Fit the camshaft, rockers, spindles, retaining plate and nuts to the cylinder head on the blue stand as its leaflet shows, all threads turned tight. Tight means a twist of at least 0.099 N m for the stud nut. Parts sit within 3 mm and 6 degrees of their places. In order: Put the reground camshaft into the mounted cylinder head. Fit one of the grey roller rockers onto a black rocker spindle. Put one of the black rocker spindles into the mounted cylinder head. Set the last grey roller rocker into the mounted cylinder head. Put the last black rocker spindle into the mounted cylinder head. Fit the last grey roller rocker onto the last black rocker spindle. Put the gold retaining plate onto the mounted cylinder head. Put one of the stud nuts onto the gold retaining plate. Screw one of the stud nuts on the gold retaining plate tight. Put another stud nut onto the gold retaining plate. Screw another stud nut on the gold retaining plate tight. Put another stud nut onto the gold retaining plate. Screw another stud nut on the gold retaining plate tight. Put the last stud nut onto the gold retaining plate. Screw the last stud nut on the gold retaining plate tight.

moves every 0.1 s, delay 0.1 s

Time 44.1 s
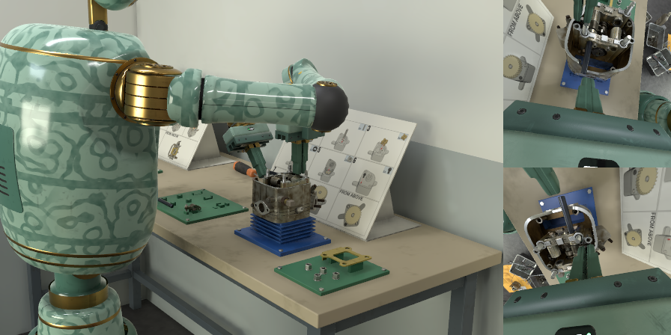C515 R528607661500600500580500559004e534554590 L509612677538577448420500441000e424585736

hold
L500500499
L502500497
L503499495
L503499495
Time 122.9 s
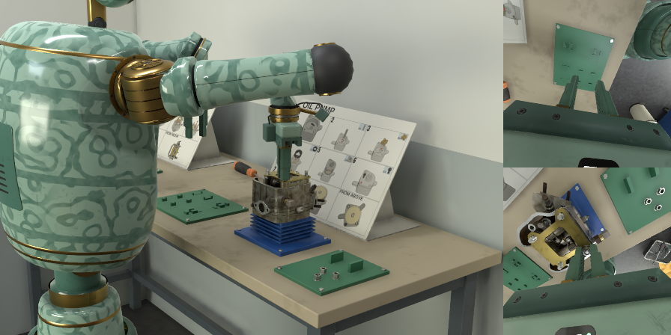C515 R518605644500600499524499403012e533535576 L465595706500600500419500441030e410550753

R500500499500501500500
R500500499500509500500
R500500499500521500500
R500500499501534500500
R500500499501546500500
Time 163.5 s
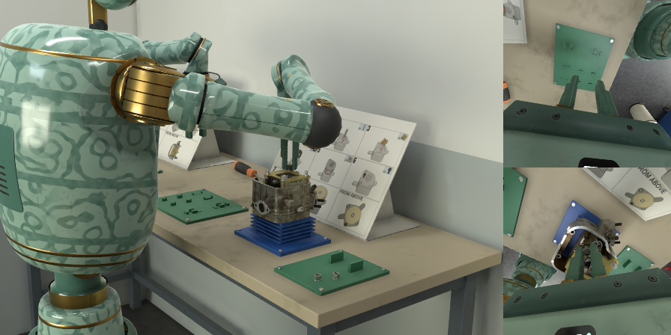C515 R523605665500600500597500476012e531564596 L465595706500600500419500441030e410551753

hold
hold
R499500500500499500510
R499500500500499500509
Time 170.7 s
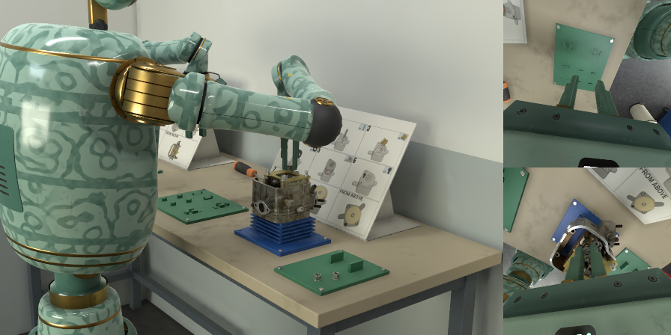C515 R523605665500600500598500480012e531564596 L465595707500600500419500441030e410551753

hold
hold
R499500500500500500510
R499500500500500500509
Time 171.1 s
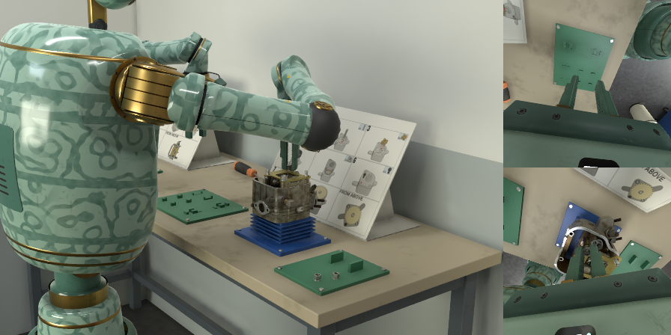C515 R523605665500600500596500472012e531565596 L465595706500600500419500441030e410551753

hold
hold
R499499500500497500500
R499499500500488500500
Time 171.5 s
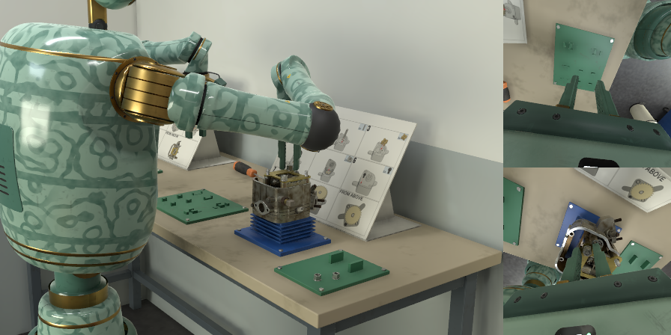C515 R523606665500600500596500473021e531565596 L465595706500600500419500441030e410551753

R500500500500476500500
R500499500500462500500
R500499499500452500500
R500499499500448500500
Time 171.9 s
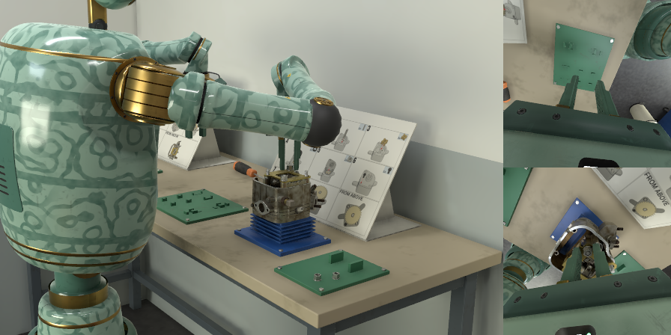C515 R523605665500600500598500517021e532561595 L465595706500600500419500441030e410551753

R500500500500447500500
R500500500500448500500
R500499500500448499500
R499499500500448499500
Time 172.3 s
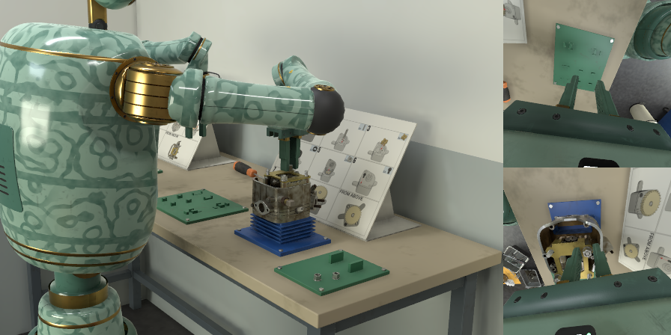C515 R523606665500600499555500583021e533554595 L465595706500600500419500441030e410551753

R499499500500448500500
R500499499500447500500
R500499499500448500500
R500499500500447500500
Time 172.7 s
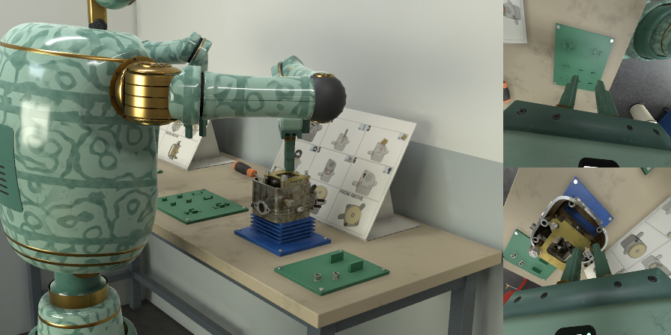C515 R523606665500600500468500595021e533549595 L465595706500600500419500441030e410551753

R500500500500448500500
R499500500500448500500
R499499500500448500500
R500499499500448500500e500494500
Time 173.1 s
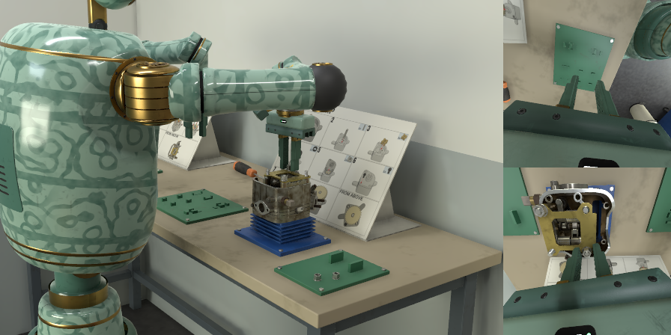C515 R523606665500600500415500552021e533544595 L465595706500600500419500441030e410551753

R500499499500447500500
R500499500500447500500
R499499500500448500500
R499500500500448500500
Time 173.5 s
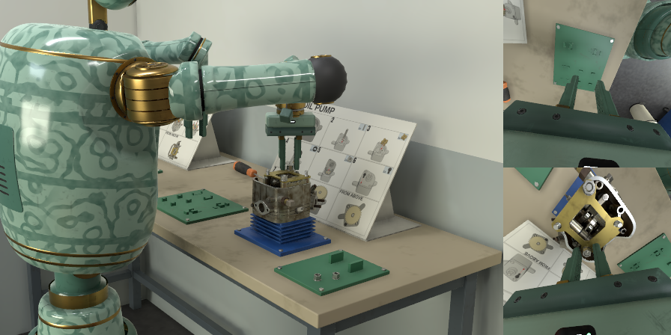C515 R523606665500600500403500474021e533541595 L465595706500600500419500441030e410551753

R500500500500448500500
R500499500500448500500
R500499500500447500500
R499499499500447500500
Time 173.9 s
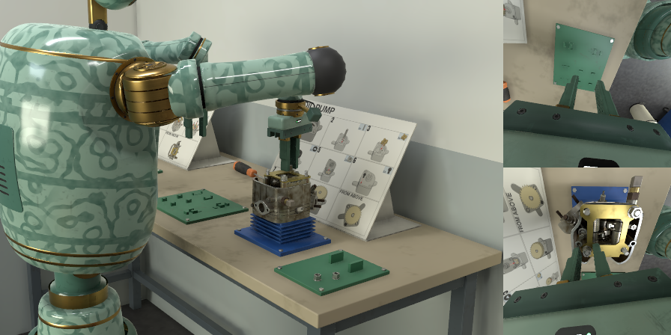C515 R523606665500600500451500413021e533537596 L465595706500600500419500441030e410551753

R500499499500450500500
R500500499500460499500
R500500500500472500500
R499499500500485500500
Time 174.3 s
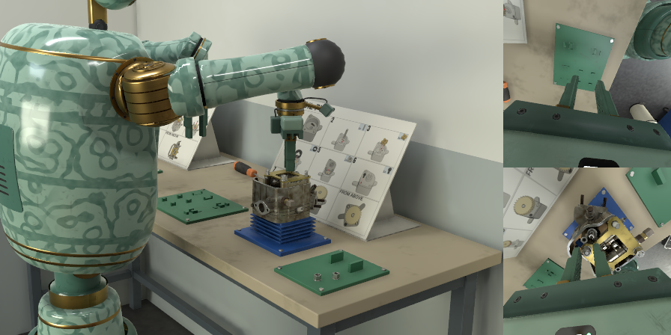C515 R523606665500600500517500401021e532535596 L465595706500600500419500441030e410551753

hold
hold
R500500500500501500479
hold
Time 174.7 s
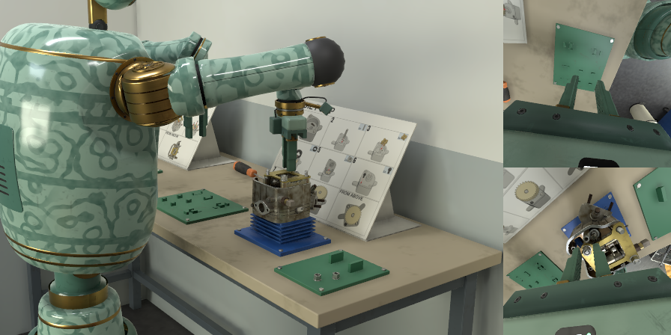C515 R523605665500600500524500403013e532534596 L465595706500600500419500441030e410551753

hold
hold
R500500500500503500500
R500500500500512500500
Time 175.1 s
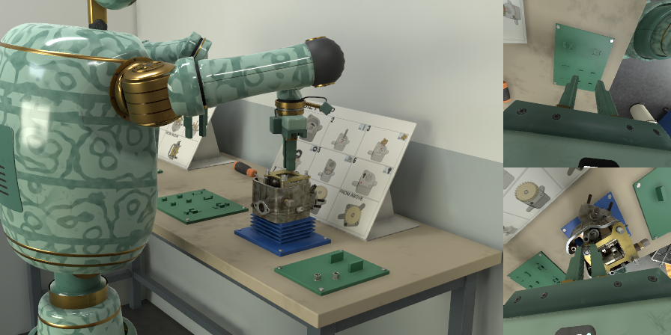C515 R523605665500600500523500403012e532534596 L465595706500600500419500441030e410551753

R500500500500524500500
R500500500500538500500
R500500500500548500500
R500500499500551500500
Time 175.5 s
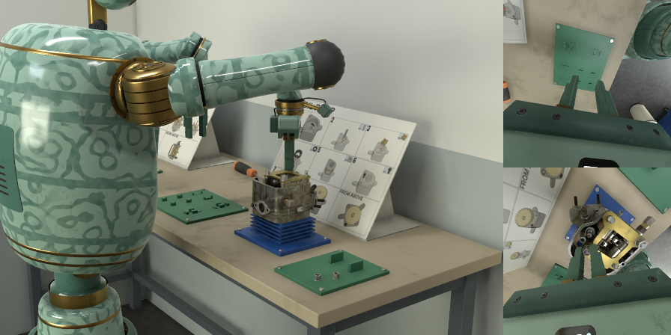C515 R523605665500600500469500405012e532536596 L465595706500600500419500441030e410551753

R500500499501553500500
R500500499501552500500
R499500499500552500500
R499500499500552500500
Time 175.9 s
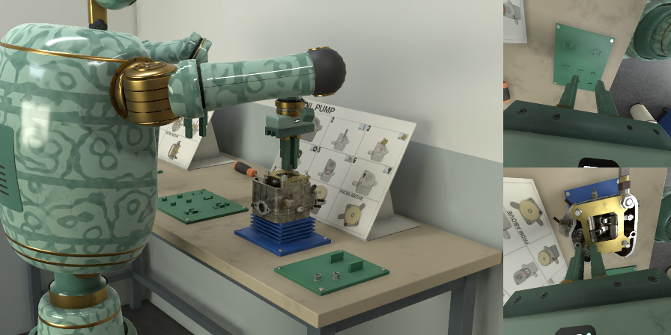C515 R523605666500600500410500456012e533540596 L465595707500600500419500441030e410551753

R499500499501553500500
R499500499501552500500
R499500499500552501500
R498500499500552501500e501514498
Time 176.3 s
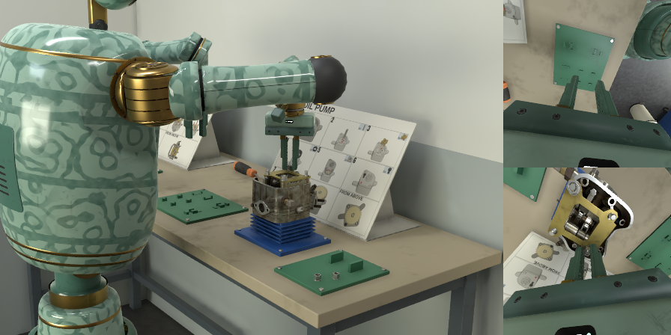C515 R523605666500600500406500535012e533543595 L465595707500600500419500441030e410551753

R498500499500552500500
R498500499500553500500
R498500499500553501500
R498500499501552501500
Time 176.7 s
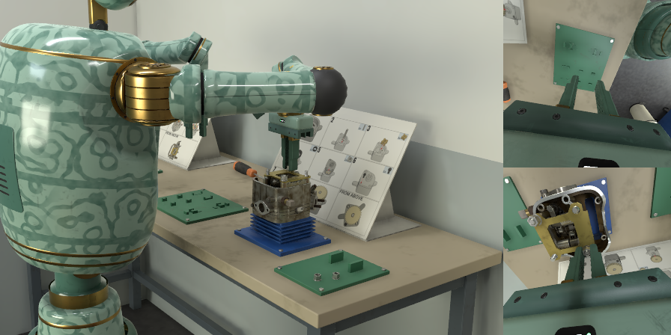C515 R523606665500600500460500592012e533549595 L465595706500600500419500441030e410551753

R498500499501553501500
R498500499500553501500
R498500500500552501500
R498500500500552501500
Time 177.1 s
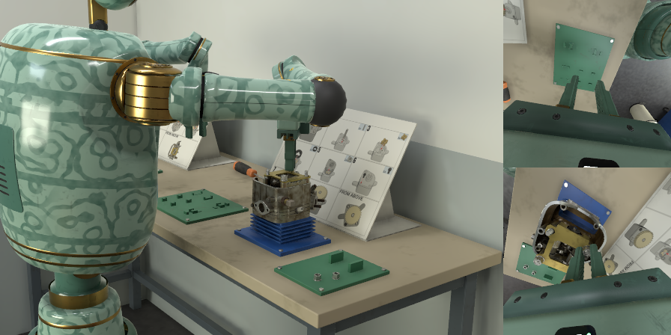C515 R523606665500600500539500592012e533554594 L465595706500600500419500441030e410551753

R498500500500552501500
R498500500501552501500
R498500500501552500500
R498500500500552500500
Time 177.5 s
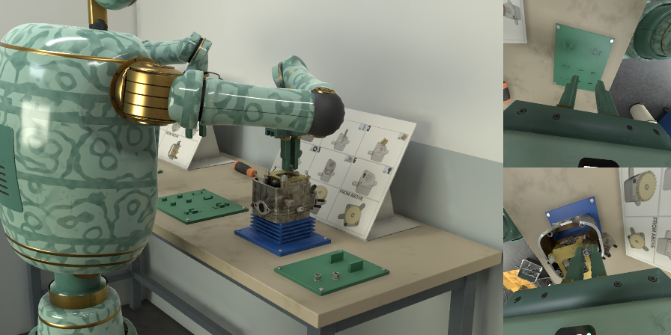C515 R523606665500600500593500536012e533559595 L465595706500600500419500441030e410551753

R498500500500550501500
R498500501501540501500
R499500501501528501500
R499500500500514500500
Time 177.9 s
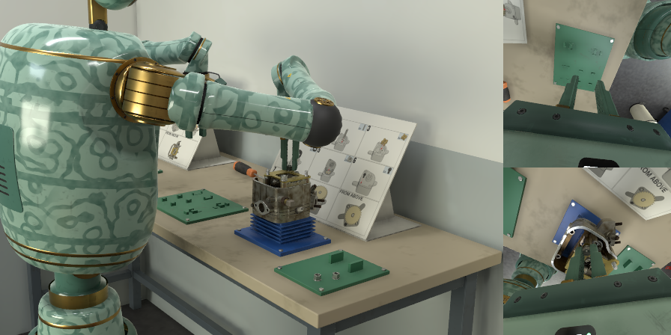C515 R523606665500600500597500475012e532564595 L465595706500600500419500441030e410551753

R499500500500504500500
hold
hold
R499500500500499500510
R499500500500500500509
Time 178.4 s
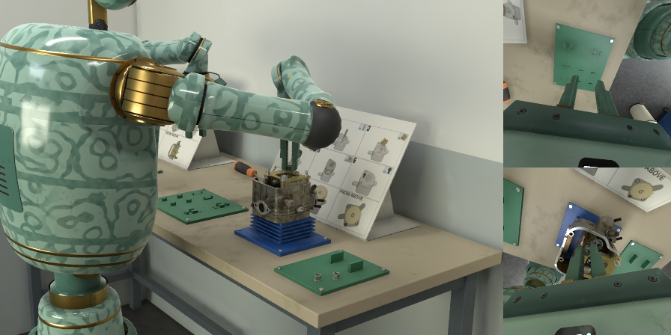C515 R523606665500600500596500472012e532564595 L465595706500600500419500441030e410551753

hold
hold
R499500500501497500500
R499500500500488500500
